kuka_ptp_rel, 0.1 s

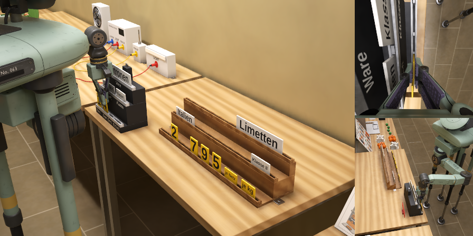R joints -86 99 77 111 77 97 87, 620 220 887, 2 -1 -100, -92 40 -2, 3. Torso joints 587. Base. Camera -468 -918 1523, 73 53 -43, 57 -82 -4

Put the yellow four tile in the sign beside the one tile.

PTP_REL {A1 -0.03, A2 -0.09, A3 0.11, A4 0.07, A5 0.12, A6 -0.08, A7 0.00}
GRIP(0.0)
